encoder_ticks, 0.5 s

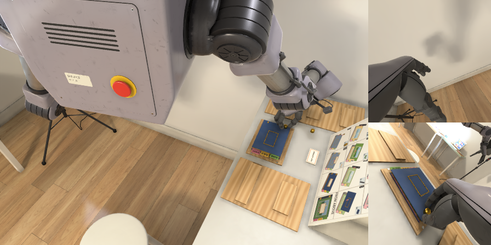R joints 28 23 43 52 -95 -126, 423 -408 784, 1 1 -100, -26 96 0, 16, tips 15 31 124, 22 63 125, 5 62 125, -11 40 66, -27 38 59. L joints 0 21 100 19 -62 4, 487 386 893, 0 0 -100, -100 0 0, 96, tips 15 12 123, 26 -105 124, 5 -106 125, -16 -106 122, -40 -102 103. Torso joints 644. Base. Camera -405 -270 1619, 65 23 -73, 29 -96 -5
2363,2314,2542,2645,965,615,16,15,31,124,22,63,125,5,62,125,-11,40,66,-27,38,59,2045,2287,3183,2262,1345,2093,96,15,12,123,26,-105,124,5,-106,125,-16,-106,122,-40,-102,103,644,0,0,2048

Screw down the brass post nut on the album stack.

2388,2305,2504,2612,952,574,0,16,46,120,21,54,123,5,55,122,-11,41,62,-27,38,56,2046,2288,3183,2264,1344,2094,96,15,12,123,26,-105,124,5,-106,125,-16,-106,122,-40,-102,103,644,0,0,2048
